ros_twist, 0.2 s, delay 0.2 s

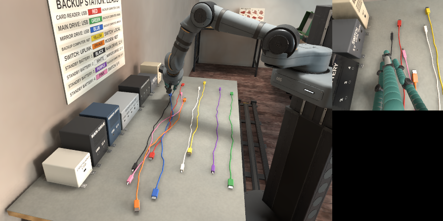R 375 -536 61, -26 -68 -68, -93 -1 37, 30. Base. Camera 900 618 552, -35 -82 -45, -92 39 1

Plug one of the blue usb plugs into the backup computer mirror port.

twist: {linear: {x: -0.001, y: -0.001, z: -0.057}, angular: {x: 0.03, y: 0.01, z: 0.02}}
gripper: {position: 0.030}
cmd_vel: {linear: {x: 0.000, y: 0.000}, angular: {z: 0.00}}
